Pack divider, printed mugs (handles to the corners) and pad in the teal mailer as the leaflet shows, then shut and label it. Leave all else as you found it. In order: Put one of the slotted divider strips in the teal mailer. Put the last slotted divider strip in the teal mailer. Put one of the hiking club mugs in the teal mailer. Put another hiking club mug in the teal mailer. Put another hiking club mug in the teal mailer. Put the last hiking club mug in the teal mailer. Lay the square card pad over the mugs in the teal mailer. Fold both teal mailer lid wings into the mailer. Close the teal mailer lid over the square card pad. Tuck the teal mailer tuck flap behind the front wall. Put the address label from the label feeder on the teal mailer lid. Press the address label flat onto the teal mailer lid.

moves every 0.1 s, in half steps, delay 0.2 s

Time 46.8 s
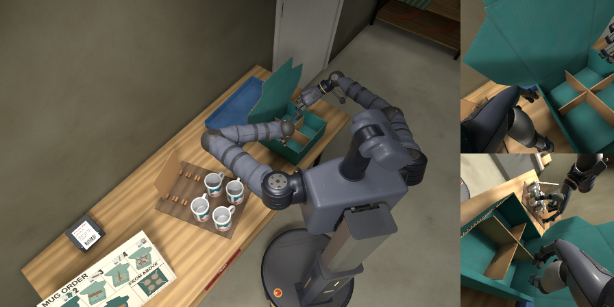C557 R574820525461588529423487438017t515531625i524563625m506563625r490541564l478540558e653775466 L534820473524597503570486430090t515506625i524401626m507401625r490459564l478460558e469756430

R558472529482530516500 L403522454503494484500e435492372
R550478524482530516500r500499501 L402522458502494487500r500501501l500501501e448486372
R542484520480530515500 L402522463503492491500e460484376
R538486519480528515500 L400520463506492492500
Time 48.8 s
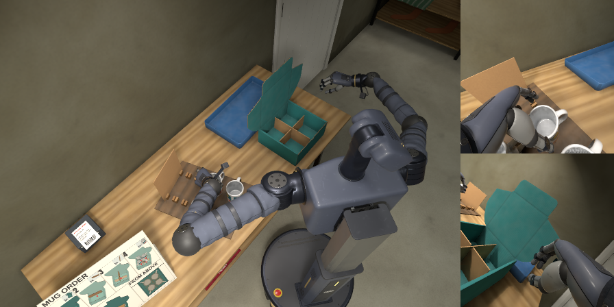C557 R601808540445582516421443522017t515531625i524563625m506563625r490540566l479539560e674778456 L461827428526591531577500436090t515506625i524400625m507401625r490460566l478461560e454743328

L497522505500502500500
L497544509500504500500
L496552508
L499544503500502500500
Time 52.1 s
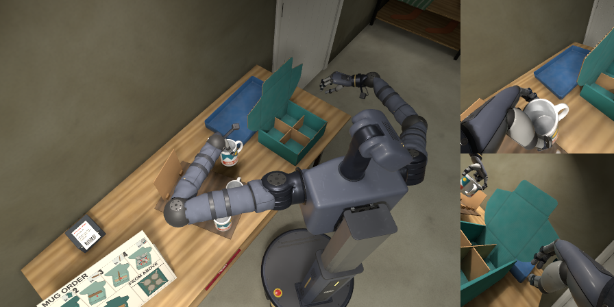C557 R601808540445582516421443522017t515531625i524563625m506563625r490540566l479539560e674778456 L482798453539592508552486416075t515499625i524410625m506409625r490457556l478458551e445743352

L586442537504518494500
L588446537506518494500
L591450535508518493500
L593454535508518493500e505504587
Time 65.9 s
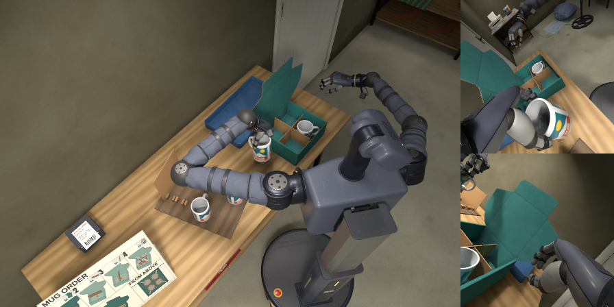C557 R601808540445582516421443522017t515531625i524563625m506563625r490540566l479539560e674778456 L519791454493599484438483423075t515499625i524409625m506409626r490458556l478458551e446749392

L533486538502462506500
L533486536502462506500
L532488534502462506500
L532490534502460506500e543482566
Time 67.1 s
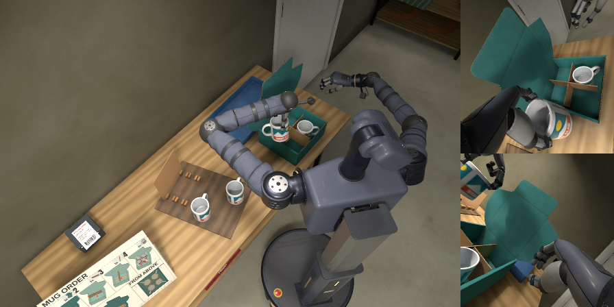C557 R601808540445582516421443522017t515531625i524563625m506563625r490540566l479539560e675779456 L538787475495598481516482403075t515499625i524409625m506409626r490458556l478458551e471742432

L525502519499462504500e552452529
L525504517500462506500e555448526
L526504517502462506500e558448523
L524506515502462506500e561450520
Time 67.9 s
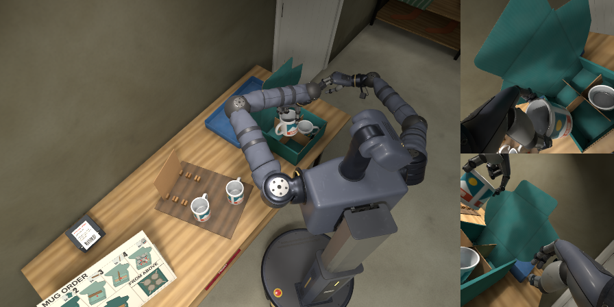C557 R601808540445582516421443522017t515531625i524563625m506563625r490540566l479539560e674778456 L550790484498598480570487430075t515499625i524409625m506409626r490458556l478458551e495726445

L520514508500464506500e552508517
L518514509499462504500e552498512
L517516507501462504500e550500511
L516516505502462506500e545510510
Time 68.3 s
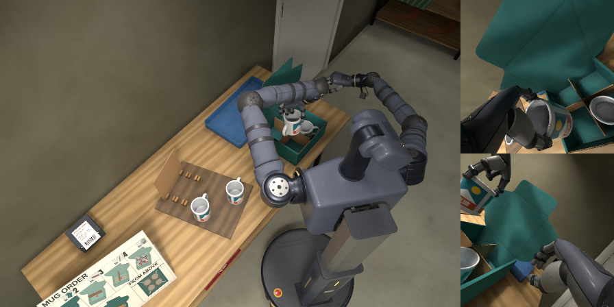C557 R601808540445582516421443522017t515531625i524563625m506563625r490540566l479539560e674778456 L555792486500598480587490452075t515499625i524409625m506409626r490458556l478458551e507726448

L514518504502462506500
L512520505502462506500e533538512
L512520505502462506500e527552512
L509522503502462506500e525554511
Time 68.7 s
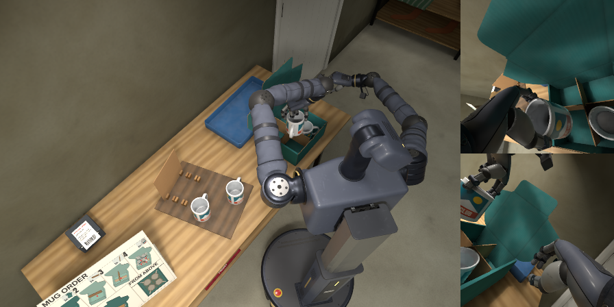C557 R601808540445582516421443522017t515531625i524563625m506563625r490540566l479539560e674778456 L558796488502598481597494476075t515499625i524409625m506409626r490458556l478458551e516728451

L506522500502464506500e523540507
L504524499502466506500e522526503
L502526499501478504500e518520503
L502524499501490502500
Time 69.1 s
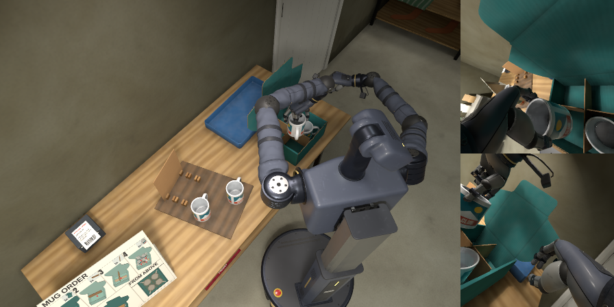C557 R601808540445582516421443522017t515531625i524563625m506563625r490540566l479539560e674778456 L560801489503598482600498504075t515499625i524409625m506409626r490458556l478458551e522738453

L499514498
hold
hold
hold
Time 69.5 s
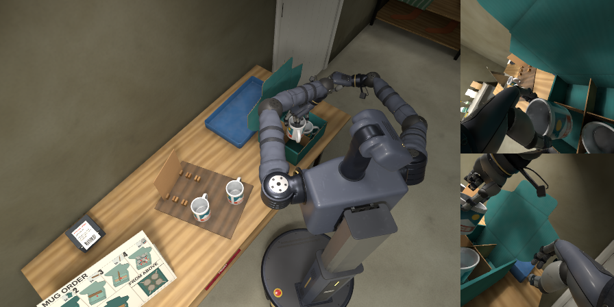C557 R601808540445582516421443522017t515531625i524563625m506563625r490540566l479539560e674778456 L561807489503599483598501518075t515499625i524409625m506409626r490458556l478458551e524742453

hold
hold
L500508500497500499500
L502520499
L502536499497500499500e503532501
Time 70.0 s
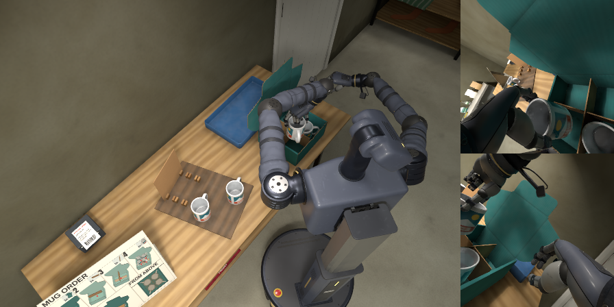C557 R601808540445582516421443522017t515531625i524563625m506563625r490540566l479539560e674778456 L561807489503599483598500518075t515499625i524409625m506409626r490458556l478458551e524742453

L502546499497500499500e502548499
L499556498497500499500e504550499
L499558498e506554498
L499560498
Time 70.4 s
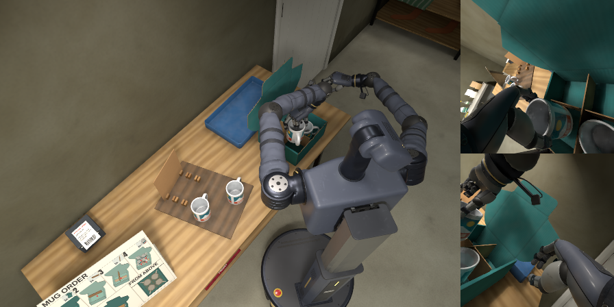C557 R601808540445582516421443522017t515531625i524563625m506563625r490540566l479539560e675779456 L561814489504598481598500518075t515499625i524409625m506409626r490458556l478458551e525749453

L501562497e508552493
L500560500e510550491
L502558499
L500542500
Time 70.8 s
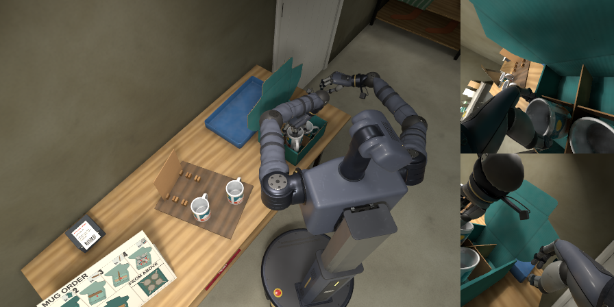C557 R601808540445582516421443522017t515531625i524563625m506563625r490540566l479539560e675779456 L561828488504598481598500518075t515499625i524409625m506409626r490458556l478458551e526760452

L500526500
L500514500
L501508497
L499502498
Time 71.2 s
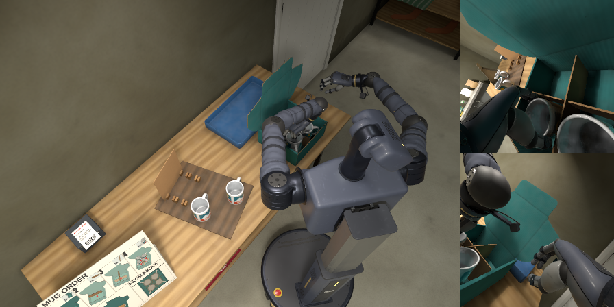C557 R601808540445582516421443522017t515531625i524563625m506563625r490540566l479539560e674778456 L561838489504598481598500518075t515499625i524409625m506409626r490458556l478458551e529767451

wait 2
Lt501488501i499506501m500506500
L500496500t501500500i500500501m500501500
L500484500t500501500i500499500m500498500
L499468498t499503500i500497500m500497500
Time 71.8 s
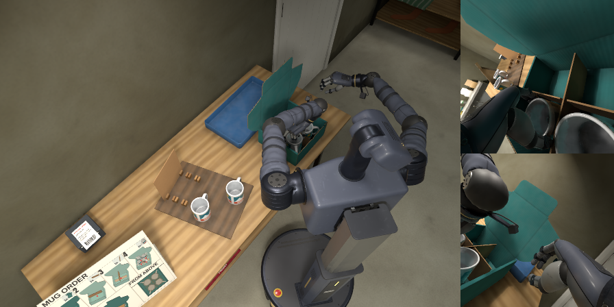C557 R601808540445582516421443522017t515531625i524563625m506563625r490540566l479539560e674778456 L561839488504598481598500518075t515499625i524409626m506409626r490458556l478458551e529767450

L499456498499504496500t499503500i500496499m500496500
L498454501496512495500t499505500i500493500m500493500r500501502l500501501
L496464499493522492500t500503500r501503503l501503503
L496476499492532488500r500501506l500502504
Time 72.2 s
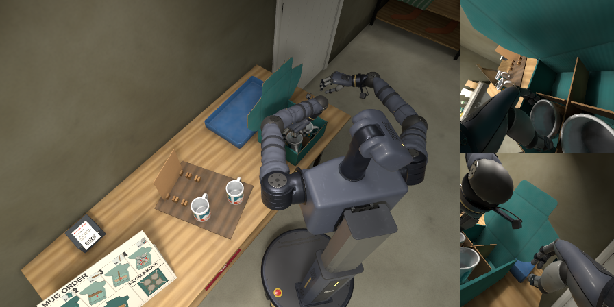C557 R601808540445582516421443522017t515531625i524563625m506563625r490540566l479539560e674778456 L561833488505598481599499517082t515503625i524406626m506406626r490458556l478458551e527765451

L494484500494536487500r500501504l501502506
L491484499494536487500r500500503e465478501
L491484497494536487500r500500502l501500504e462468500
L488486495496536487500r500500502e462472500
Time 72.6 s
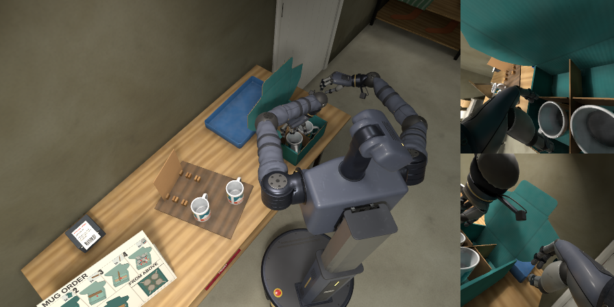C557 R601808540445582516421443522017t515531625i524563625m506563625r490540566l479539560e674778456 L560827488507597475600492496090t515506625i524400626m506400626r490460561l478461555e521760452

L485488494496536487500r500500502l500500502e457476497
L485488494496536487500r500500502
L485486494496536489500r500500502
L485486492498536488500r500500502
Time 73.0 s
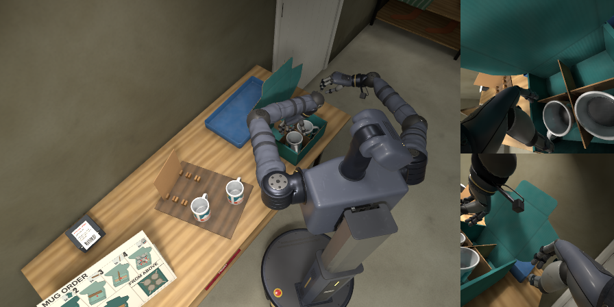C557 R601808540445582516421443522017t515531625i524563625m506563625r490540566l479539560e674778456 L559824487509595470595483473090t515506625i524400626m506400626r490460563l479461559e512754452

L482488491500536487500
L480490492500536487500
L480490492500536487500
L480490490500536487500
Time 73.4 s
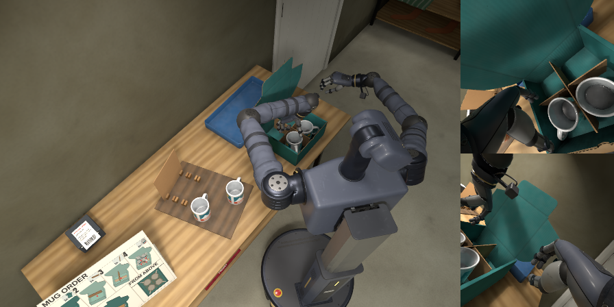C557 R601808540445582516421443522017t515531625i524563625m506563625r490540566l479539560e675779456 L555821486508593465580473447090t515506625i524400626m506400626r490460566l478461560e502752450

L480490490500536487500
L477490488502536487500
L475490487503538489500
L475492487503538489500
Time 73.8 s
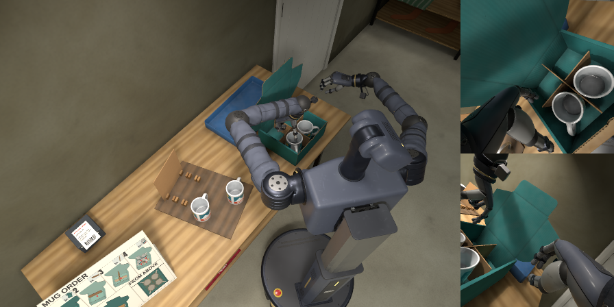C557 R601808540445582516421443522017t515531625i524563625m506563625r490540566l479539560e675779456 L551820484507593464563467429090t515506625i524400626m506400626r490460566l478461560e491750446

L475492487503536489500
L474494483505536488500
L474494483505536488500
L473494481505536488500
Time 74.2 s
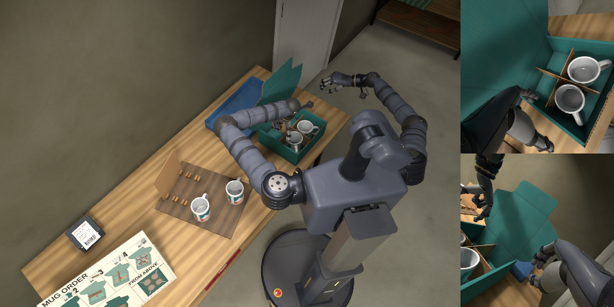C557 R601808540445582516421443522017t515531625i524563625m506563625r490540566l479539560e675779456 L545817481505593464534464413090t515506625i524400626m506400626r490460566l478461560e480750439

L470494480505536488500
L469494481506536487500
L468494479507536489500
L467496477507536489500
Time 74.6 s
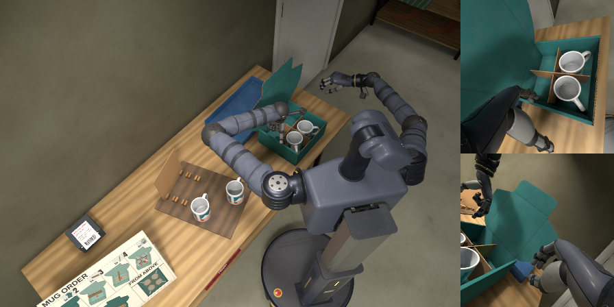C557 R601808540445582516421443522017t515531625i524563625m506563625r490540566l479539560e675779456 L539816477504594466506466406090t515506625i524400626m506400626r490460566l478461560e469750430

L467498475507536489500
L466498473507536489500
L463498470506536492500
L462498468508538493500
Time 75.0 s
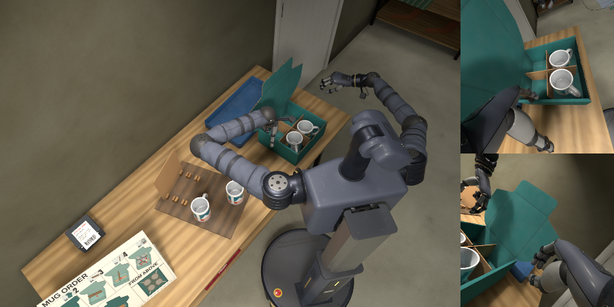C557 R601808540445582516421443522017t515531625i524563625m506563625r490540566l479539560e675779456 L532815473503595470478472407090t515506625i524400626m506400626r490460566l478461560e459751419

L462498466508538493500
L460500462508536493500e471496436
L460500461509536495500e473490435
L459500457510538497500
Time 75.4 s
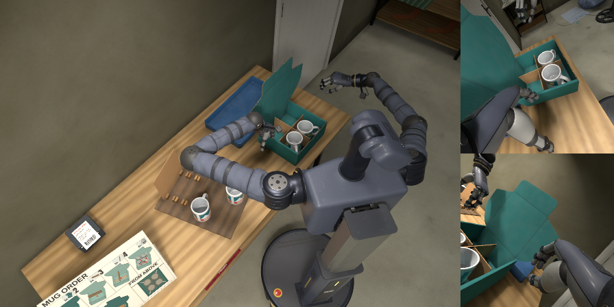C557 R601808540445582516421443522017t515531625i524563625m506563625r490540566l479539560e675779456 L524815466500597476452479415090t515506625i524400626m506400626r490460566l478461560e451752406

L457502453510538497500
L456502449510538497500
L455502445510538499500
L456502443511538501500
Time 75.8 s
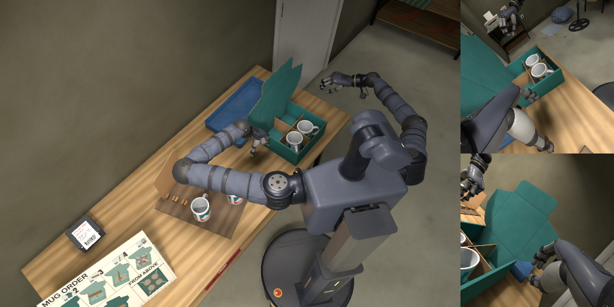C557 R601808540445582516421443522017t515531625i524563625m506563625r490540566l479539560e674779456 L515815458498599483430486430090t515506625i524400626m506400626r490460566l478461560e446750391

L457502440513536502500
L457502438515536501500
L459502438517536501500
L459504438517534501500
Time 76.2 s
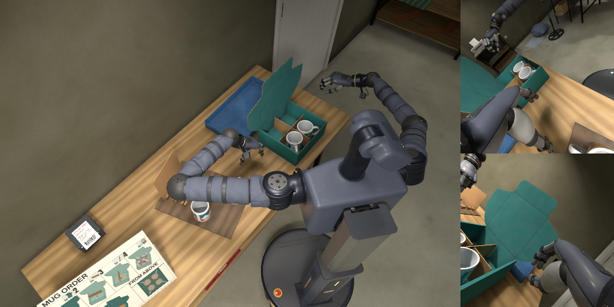C557 R601808540445582516421443522017t515531625i524563625m506563625r490540566l479539560e674779456 L505816446494600493413492451090t515506625i524400626m506400626r490460566l478461560e443750375

L462504441519534500500
L464506442521532500500
L469506445523532499500
L471508450523530499500
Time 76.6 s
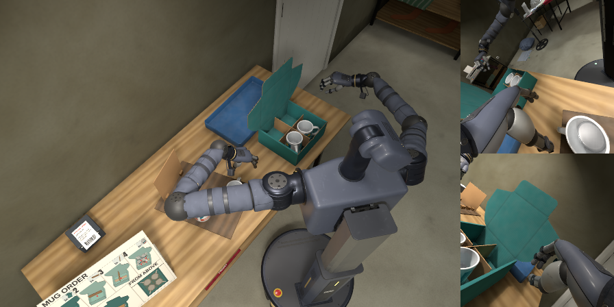C557 R601808540445582516421443522017t515531625i524563625m506563625r490540566l479539560e674779456 L496816433494599508404497474090t515506625i524400626m506400626r490460566l478461560e444747356

L473510456525530498500
L477514461527528498500
L481516466527528500500
L484518471529526499500e519504460
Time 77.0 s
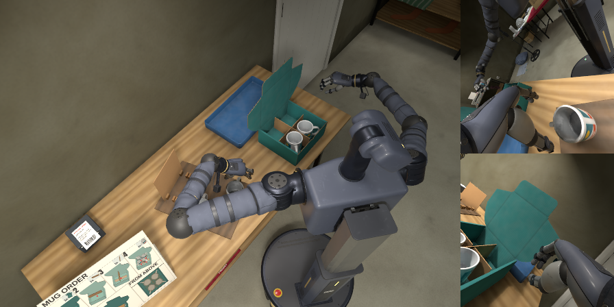C557 R601808540445582516421443522017t515531625i524563625m506563625r490540566l479539560e674779456 L490818423500596527400501496090t515506625i524400626m506400626r490460566l478461560e448744341

L487522481528524497500e513510470
L492528488527520498500e508512480
L496530493516514499500
L497528499
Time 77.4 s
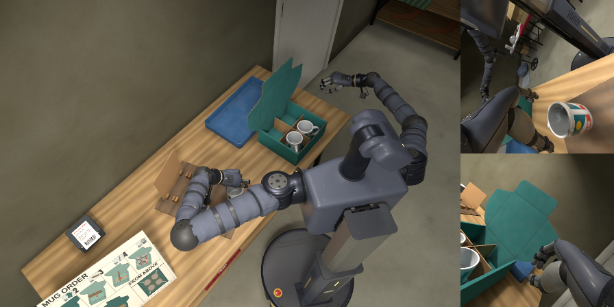C557 R601808540445582516421443522017t515531625i524563625m506563625r490540566l479539560e674778456 L487821418508588546401501515090t515506625i524400626m506400626r490460566l478461560e452744332

L500518500
hold
hold
hold
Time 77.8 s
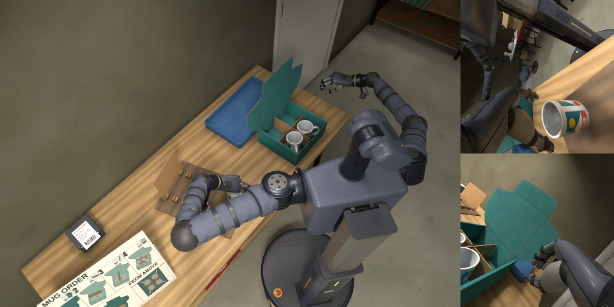C557 R601808540445582516421443522017t515531625i524563625m506563625r490540566l479539560e674778456 L486827417512585552402501521090t515506625i524400626m506400626r490460566l478461560e452746333

L500522506501500502500
L499544511
L499550509
L499544504
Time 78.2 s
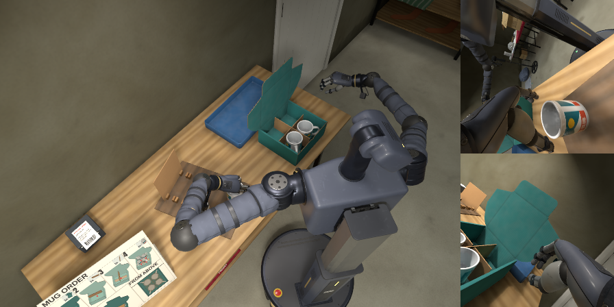C557 R601808540445582516421443522017t515531625i524563625m506563625r490540566l479539560e674778456 L486829417511585552402500521090t515506625i524400626m506400626r490460566l478461560e451746334

L500526500
hold
hold
hold
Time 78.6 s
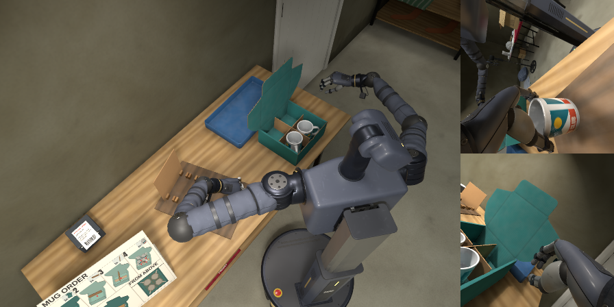C557 R601808540445582516421443522017t515531625i524563625m506563625r490540566l479539560e674778456 L486838419511585552402500521090t515506625i524400626m506400626r490460566l478461560e448747341

L500500500t500497500i500503500m500503500
Li500504500m500504500
Lt500497500m500504500
Lt500497500i500503500m500504500
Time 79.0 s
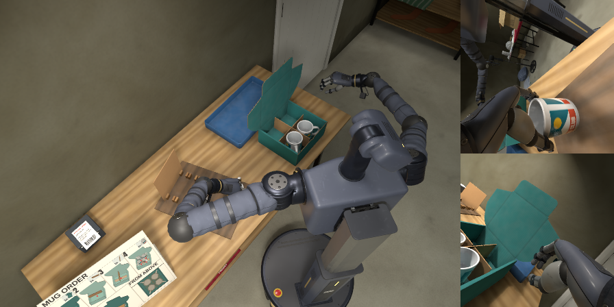C557 R601808540445582516421443522017t515531625i524563625m506563625r490540566l479539560e674778456 L486837419511585552402500521089t515505625i524401626m506401626r490460566l478461560e448747340

Li500503500m500504500
Lt500497500i500503500m500504500
Li500503500m500505500
Lt500502500i500499500m500500499
Lt500493501i499502501m500503500r500500499l501500499
Lt500483501i499507501m500507500r500500497l501500497
L500498500t501476500i499511500m500512499
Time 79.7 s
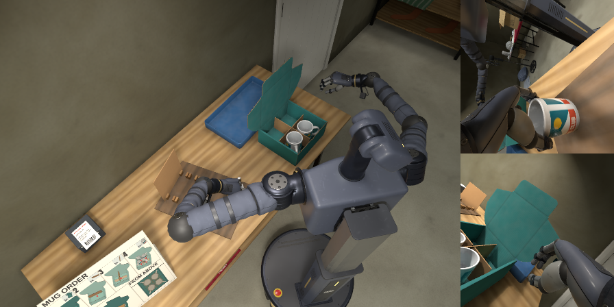C557 R601808540445582516421443522017t515531625i524563625m506563625r490540566l479539560e674778456 L486838419511585552402500521079t515501625i524407626m506408625r490460566l478461560e448747340

L500484500r500500497l501500497
L500468500i499511500r500500497l501500497
L501446504499502503500t499478500m500512499
L502428508497504503500r500500497l500500498
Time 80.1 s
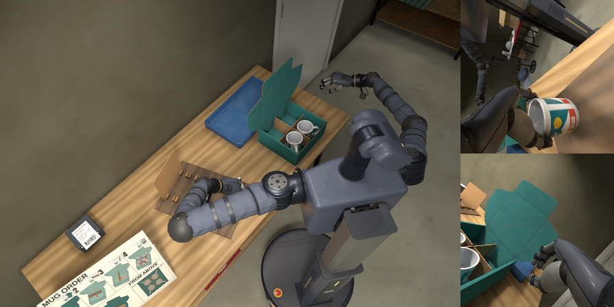C557 R601808540445582516421443522017t515531625i524563625m506563625r490540566l479539560e674778456 L486837419511585552402500521075t516498625i524408626m506409625r490460563l479461557e449747340

L504422532494506506500r500500497l500500498
L507426561490506509500
L523440585492504509500
L539456595496500506500r500499498l500499499
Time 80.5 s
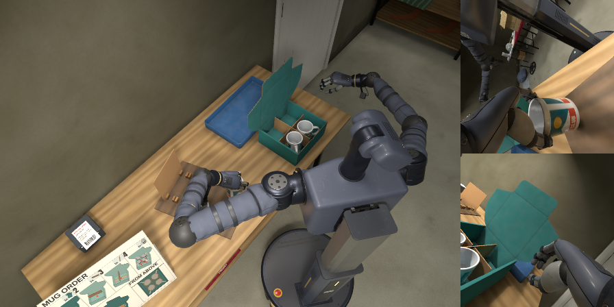C557 R601807539445582516421443522017t515531625i524563625m506563625r490540566l479539560e674778456 L486823421510586549403498523075t516498625i524408626m506409625r490460560l479461554e450745337

L553470592497498505500
L562476587501494504500
L571478582505492503500t498478500r499499499l500499499
L574480579505492503500
